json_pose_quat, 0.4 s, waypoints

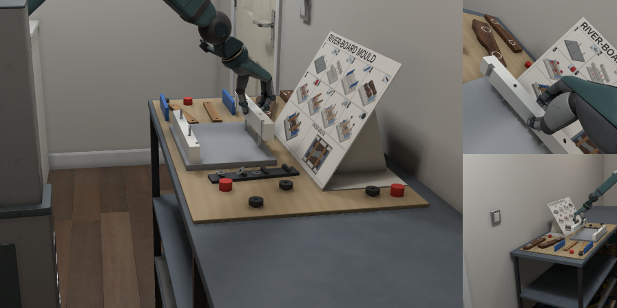R 210 -614 974, 4 1 -100, 16 -99 -1, 20, tips 16 29 125, 21 64 125, 4 62 125. Base. Camera -1282 -190 1405, 91 -23 -34, -24 -97 2
{"arm": {"position": [0.210, -0.614, 0.974], "rotation": [0.006, -0.997, -0.078, -0.020], "gripper": 0.020, "thumb": [0.016, 0.029, 0.125], "index": [0.021, 0.064, 0.125], "middle": [0.004, 0.062, 0.125]}, "base": [0.000, 0.000, 0.000]}

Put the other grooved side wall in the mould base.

{"arm": {"position": [0.209, -0.614, 0.962], "rotation": [0.005, -0.997, -0.081, -0.018], "gripper": 0.005, "thumb": [0.016, 0.041, 0.122], "index": [0.020, 0.056, 0.122], "middle": [0.004, 0.059, 0.123]}}
